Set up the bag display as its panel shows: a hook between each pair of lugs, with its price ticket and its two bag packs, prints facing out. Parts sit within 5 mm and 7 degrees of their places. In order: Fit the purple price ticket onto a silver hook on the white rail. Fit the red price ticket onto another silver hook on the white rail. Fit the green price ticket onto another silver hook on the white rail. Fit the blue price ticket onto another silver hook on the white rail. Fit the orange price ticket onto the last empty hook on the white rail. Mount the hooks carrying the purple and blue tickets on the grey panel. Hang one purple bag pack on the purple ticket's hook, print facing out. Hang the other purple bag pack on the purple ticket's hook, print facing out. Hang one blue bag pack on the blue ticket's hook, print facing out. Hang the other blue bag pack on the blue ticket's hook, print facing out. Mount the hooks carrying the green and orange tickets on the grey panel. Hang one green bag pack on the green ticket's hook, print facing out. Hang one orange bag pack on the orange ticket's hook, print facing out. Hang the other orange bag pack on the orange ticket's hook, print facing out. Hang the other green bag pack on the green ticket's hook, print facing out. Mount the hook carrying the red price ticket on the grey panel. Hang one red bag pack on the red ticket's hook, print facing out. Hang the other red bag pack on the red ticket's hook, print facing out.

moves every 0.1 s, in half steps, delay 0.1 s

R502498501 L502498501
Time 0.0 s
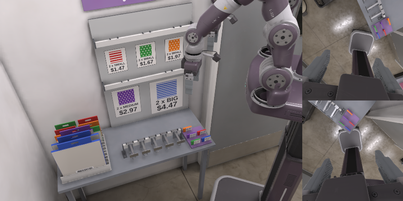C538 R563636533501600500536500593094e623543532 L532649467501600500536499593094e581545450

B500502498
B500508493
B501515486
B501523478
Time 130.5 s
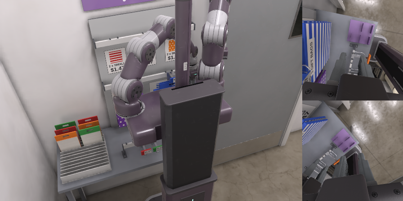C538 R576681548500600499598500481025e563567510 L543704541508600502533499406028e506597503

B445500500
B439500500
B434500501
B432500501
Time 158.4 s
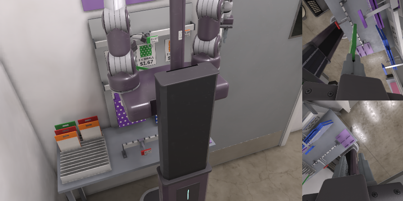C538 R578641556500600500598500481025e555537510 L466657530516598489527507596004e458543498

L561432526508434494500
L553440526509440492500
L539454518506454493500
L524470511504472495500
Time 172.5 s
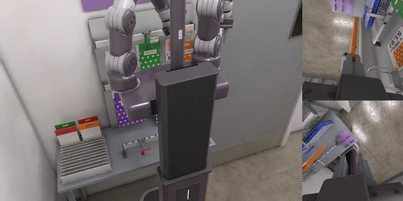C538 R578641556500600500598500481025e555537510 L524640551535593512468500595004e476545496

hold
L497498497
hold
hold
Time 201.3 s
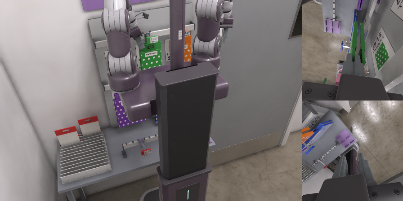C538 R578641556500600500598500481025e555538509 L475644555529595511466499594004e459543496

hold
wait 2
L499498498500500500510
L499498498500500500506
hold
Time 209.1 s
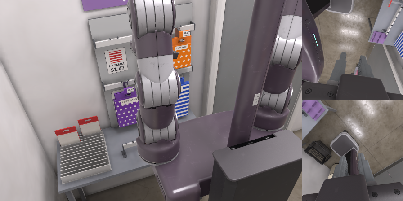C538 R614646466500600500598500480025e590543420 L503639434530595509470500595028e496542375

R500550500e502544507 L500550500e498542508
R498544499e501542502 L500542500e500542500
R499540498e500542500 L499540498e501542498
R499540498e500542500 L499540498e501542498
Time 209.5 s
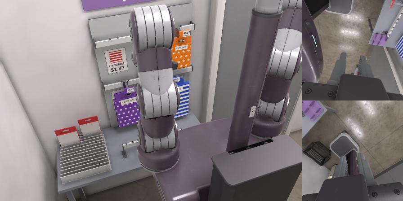C538 R614656466500600500598500480025e591552421 L503649434530595509470500595028e495551376

R498540499e500542500 L498540499e500542500
R498540499e500542500 L498540499e500542500
R500540500e500542500 L498542499e500542500
R500540500e501542498 L500542500e500542500
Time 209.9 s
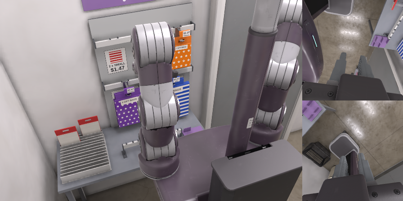C538 R614664466500600500598500480025e591559421 L503657433530595509470500595028e495557376

R501540498e499542498 L500540500e501542498
R499540498e499542498 L500540500e501544498
R498534499e497542495 L498534499e502542492
R498522499e496534493 L499522498e503536490
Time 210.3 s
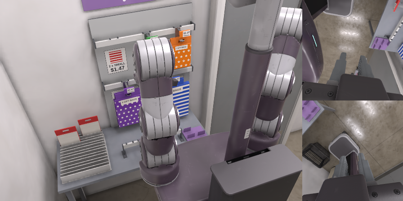C538 R614674466500600500598500480025e591570420 L503667434530595509470500595028e496569376

hold
hold
hold
hold
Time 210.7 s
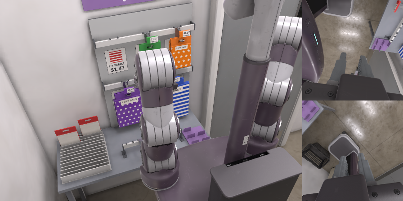C538 R614675466500600500598500480025e590572419 L503668433530595510470500595028e496571375

hold
L496508507501504502500
L492518514501510502500
L484532527503518505500
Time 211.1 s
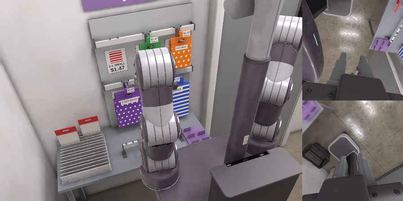C538 R614675466500600500598500480025e590572419 L503670434529595509472499596028e495571378

L476546539505526510500
L471556548507532512500
L470562554507536512500
L467562555506536514500
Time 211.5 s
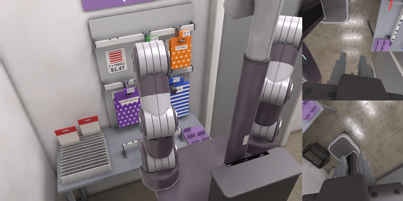C538 R614676466500600500598500480025e590572419 L498680443524597507491495600028e492574396

L468562553508536515500
L468562553509536513500
L468562553509536513500
L467564555508538515500
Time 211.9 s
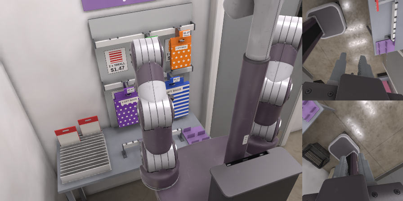C538 R614676466500600500598500480025e590572419 L493692453518598506515492599028e489579409

L469564556508538515500
L469562556508536515500
L469562556509536513500
L469560556509536513500
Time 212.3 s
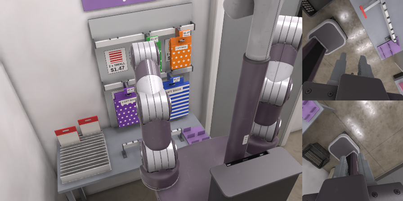C538 R614676466500600500598500480025e590572419 L486705465510599506542490590028e487589425

L467562555508538515500
L469560556508538515500
L469562556511536514500
L469566557511536514500
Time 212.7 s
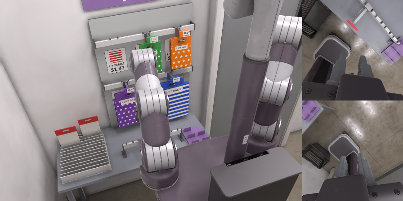C538 R614676466500600500598500480025e590572419 L479720479503599510568491573028e484605439

L469570556508536515500
L470580554508536515500
L470590552509534513500
L474598547507530510500
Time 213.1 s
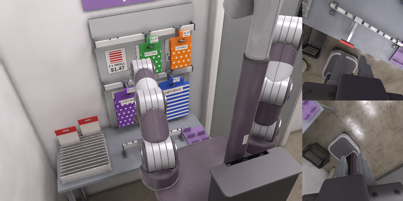C538 R614676466500600500598500480025e590572419 L473737490497599515585495553028e481622448

L478600539507526510500
L482596532506522508500
L486588525504518507500
L491564516505512506500
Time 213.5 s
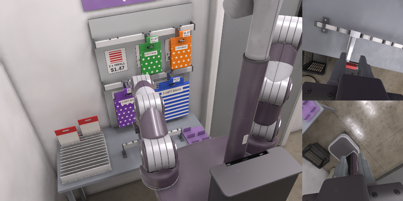C538 R614676466500600500598500480025e590572419 L469758499494598519593499537028e479643454

L495538509
L496516505504502501500
L498504499502502501500
hold
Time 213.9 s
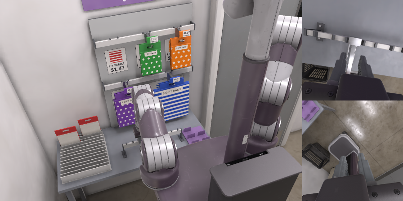C538 R614676466500600500598500480025e590572419 L468766501493598521595500533028e479649454

hold
L501510498
L501522498
L501536498
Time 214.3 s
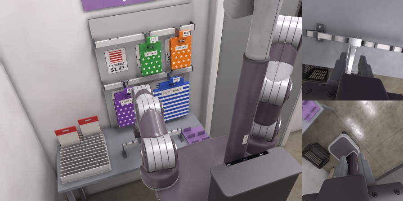C538 R614676466500600500598500480025e590572419 L468766500493598521595500532028e479650454

L500542500
L501538498
L501526498
L501512498
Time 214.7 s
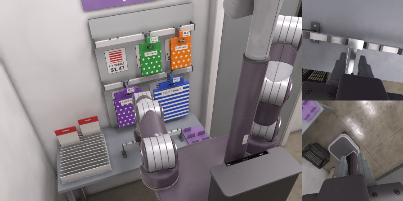C538 R614676466500600500598500480025e590572419 L468775501493598521595500532028e479660454

hold
L499498498
L499500498502500501479
hold
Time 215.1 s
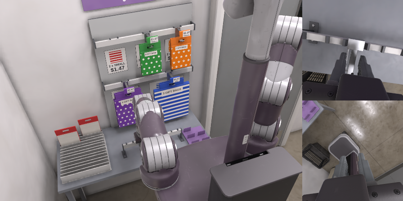C538 R614676466500600500598500480025e590572419 L468776501493598521595500532028e479660454

L501498498500500500500
hold
L501496498
L501484498
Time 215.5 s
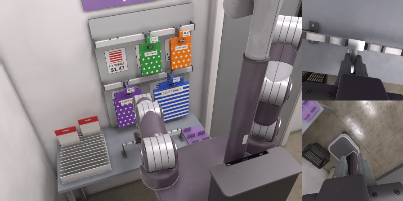C538 R614676466500600500598500480025e590572419 L468777501493597521595500532011e479660453

L501470496500500500504
L501454496
L502442494498500499500
L503424488496500499500
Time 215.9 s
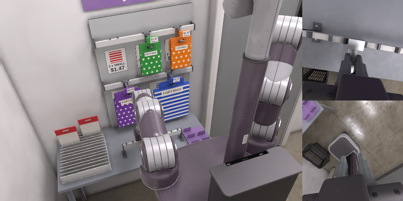C538 R614676466500600500598500480025e590572419 L469768500493598521595500532012e479651454

L505410483492500498500
L507400475490500497500
L510394465490500497500
L512392453492500498500
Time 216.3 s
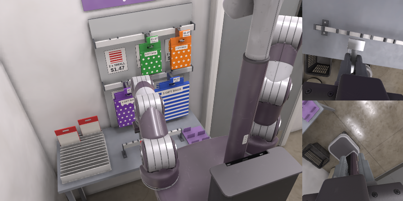C538 R614676466500600500598500480025e590572419 L470748495494599516595500532012e480631451

L514396444
L516400438496500499500
L516400438
L514402437496500499500
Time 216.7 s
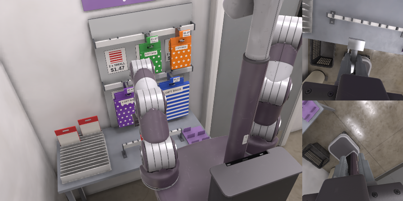C538 R614676466500600500598500480025e590572419 L473727483495599514595500532012e482609441

L514400437
L516400438497500497500
L516400438
L515400436496500499500
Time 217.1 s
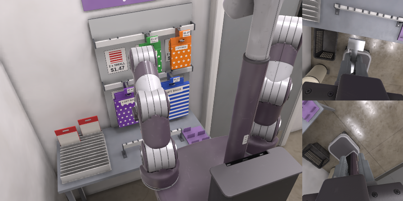C538 R614676466500600500598500480025e590572419 L476709472496599513595500532012e485595430

L515400436
L516400438496500499500
L516400438
L516400438496500499500
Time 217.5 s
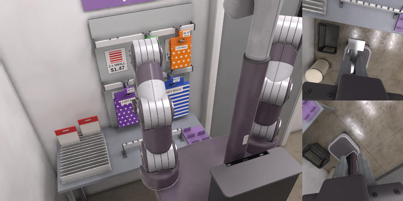C538 R614676466500600500598500480025e590572420 L479686458496599512595500532012e490577404

L516400440
Re500502500 L512406443496500499500e519466406
Re500504500 L511416447e516474417
L509438461
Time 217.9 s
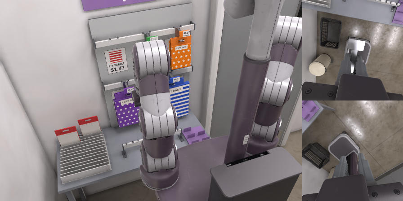C538 R614676466500600500598500480025e590573419 L482666446497599511595500532012e494570383

L507462477
L503480490
hold
hold
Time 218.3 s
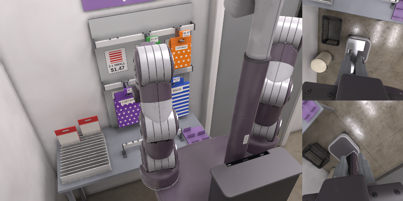C538 R614676466500600500598500480025e590573419 L483661443497599510595500532012e495570378

L498500499
hold
R501492498e500492500 L499492498e500492500
R501478498e500480500 L501478498e500480500
R500464500e500466500 L500464500e499466502
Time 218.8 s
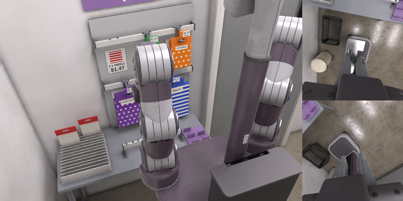C538 R614674466500600500598500480025e590571419 L483660443497599510595500532012e495568378

R498454499e499458498 L500452500e500458500
R498444499e497454495 L498442499e501456496
R499448498e499454496 L499448498e501456496
R501452498e501456498 L499452498e500456500
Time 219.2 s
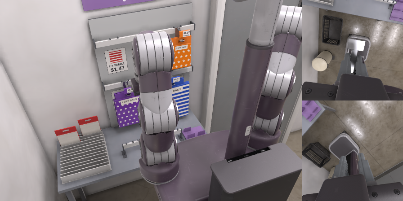C538 R614664466500600500598500480025e590562418 L483650443497599510595500532012e495559377

R501456498e500456500 L500456500e499456502
R500458500e501456502 L500456500e499458502
R498456499e500456500 L500456500e500458500
R498456499e500458500 L500456500e500456500
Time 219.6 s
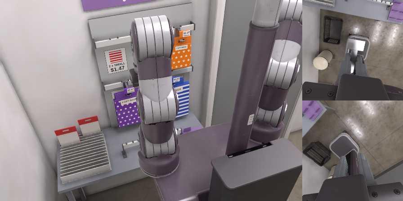C538 R614655466500600500598500480025e590552418 L483641443497599510595500532012e495550377

R498456499e500458500 L499456498e499456502
R501456498e501456502 L499456498e500456500
R501458498e501456502 L499458498e499456502
R500468500e504458507 L500468500e498458508
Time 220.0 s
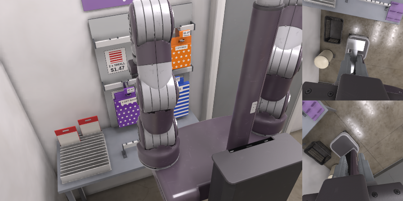C538 R614646466500600500598500480025e590543418 L483632443497599510595500532012e495540377

R500482500e504472507 L500482500e498472508
hold
R498498499
hold
